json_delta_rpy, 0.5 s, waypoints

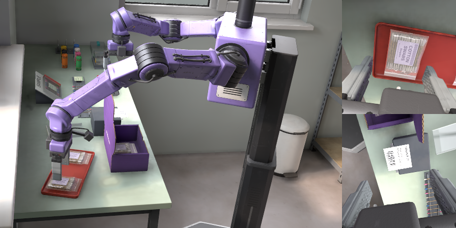R 496 -2 263, -3 6 -100, 91 41 0, 94. L 557 447 78, 0 0 -100, 10 -100 0, 81. Base. Camera 56 1720 1011, 11 -88 -46, -98 -18 11

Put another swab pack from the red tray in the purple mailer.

{"right": {"position": {"x": -0.4, "y": 0.1, "z": -0.2}}, "left": {"position": {"x": 3.6, "y": -9.7, "z": -45.8}, "rotation": {"roll": 0.2, "pitch": -0.2, "yaw": 0.9}}}
